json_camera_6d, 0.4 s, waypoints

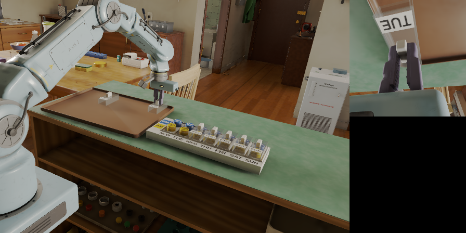R -70 -65 1161, -9 91 39, -91 -23 34, 11. Base. Camera 469, 8 -92 -39
{"arm": {"position": [-0.070, -0.065, 1.161], "rotation": [-0.401, 0.331, -0.854, -0.912, -0.231, 0.339], "gripper": 0.011}, "base": [0.000, 0.000, 0.000]}

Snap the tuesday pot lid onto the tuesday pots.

{"arm": {"position": [-0.001, -0.044, 1.045], "rotation": [-0.436, 0.326, -0.839, -0.896, -0.246, 0.370], "gripper": 0.006}, "base": [0.000, 0.000, 0.000]}
